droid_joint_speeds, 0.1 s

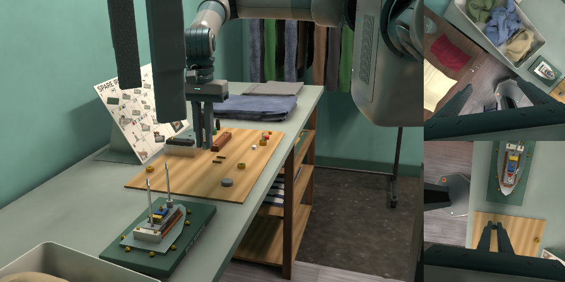R joints 93 38 -106 125 -96 78 13, 477 -156 171, -1 -1 -100, 96 -27 0, 15. L joints 134 75 -104 110 -69 112 -112, 444 480 470, 0 0 -100, 50 -86 0, 128. Torso joints 784. Base. Camera 338 871 565, 11 -93 -35, -99 -10 -4

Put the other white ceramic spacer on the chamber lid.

[0.18, -0.62, 0.15, -0.57, 0.38, 0.08, -0.01, 0.93, 0.04, -0.04, 0.02, -0.06, 0.04, 0.06, 0.00, 0.00, -0.035, 0.000, 0.000, 0.00]
